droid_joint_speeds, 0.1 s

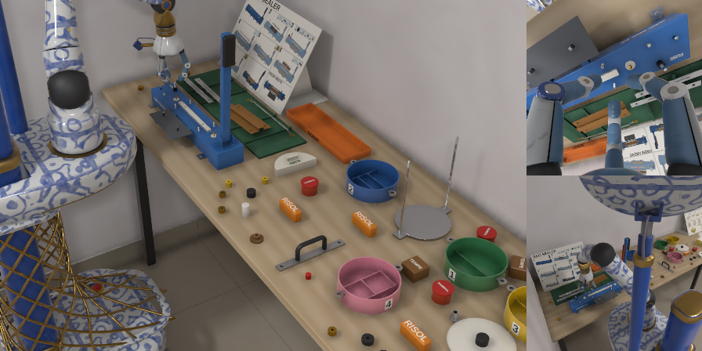R joints -76 31 -63 117 35 51 -40, 424 164 148, 3 0 -100, 83 55 3, 35, tips 0 -26 147, 22 13 146, -22 13 147. Torso joints 530. Base. Camera -402 -1761 1245, 42 70 -58, 86 -52 0

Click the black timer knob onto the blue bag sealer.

[0.08, -0.47, -0.19, 0.55, -0.29, -0.28, -0.43, 0.75, 0.000, 0.000, 0.000, 0.000, 0.000, 0.000, 0.000, 0.000, 0.000, 0.000, 0.000, 0.000, 0.00]
